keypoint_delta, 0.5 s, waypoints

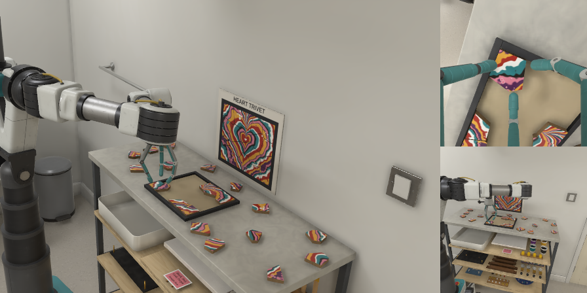R -173 747 1476, 2 100 1, 86 -2 51, 56, tips 0 -34 200, 30 17 199, -30 17 199. Base. Camera 792, 2 38 92, 100 -6 0

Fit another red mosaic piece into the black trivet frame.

R579500586575499466430499539t500500500i500500500m500500501 B500500500
